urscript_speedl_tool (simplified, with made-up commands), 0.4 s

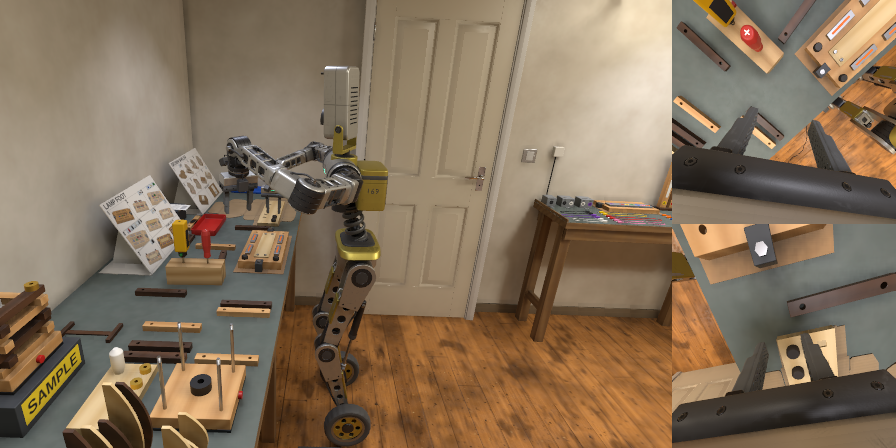R -265 651 1862, 0 100 -1, -100 0 -2, 42. L -298 443 1277, -8 99 13, 84 0 54, 64. Base. Camera 742, 2 35 94, 100 -5 0

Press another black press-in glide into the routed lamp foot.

right: speedl(in_tool([-0.098, 0.013, 0.052, 0.00, 0.00, 0.00]), a=5)
right: rq_move(158)
left: speedl(in_tool([0.000, 0.000, 0.000, 0.00, 0.00, 0.00]), a=5)
left: rq_move(107)
set_base([0.000, 0.000, 0.000])
